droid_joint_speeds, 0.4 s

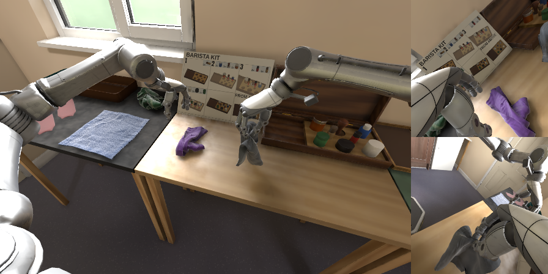R joints 90 41 -75 92 124 -61 -48, 612 21 161, 0 1 -100, -33 94 1, 0, tips 18 47 132, 25 63 136, 6 62 135, -11 47 60. L joints 53 69 -35 97 -107 70 -162, 655 292 165, 0 0 -100, -95 30 0, 69, tips 12 -8 134, 25 -94 136, 7 -93 136, -11 -43 72. Torso joints 641. Base. Head 17 41. Camera 137 26 548, 71 22 -66, 29 -96 0

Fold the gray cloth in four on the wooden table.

[-0.03, -0.04, 0.08, -0.07, 0.17, -0.33, -0.48, 1.00, 0.000, 0.000, 0.000, 0.000, 0.000, 0.000, 0.000, 0.000, 0.000, 0.000, 0.000, 0.000, 0.00, 0.00, 0.00, 0.00, 0.00, 0.00, 0.00, 0.33, 0.000, 0.000, 0.000, 0.000, 0.000, 0.000, 0.000, 0.000, 0.000, 0.000, 0.000, 0.000, 0.000, 0.000, 0.000, 0.000, 0.00, 0.00]
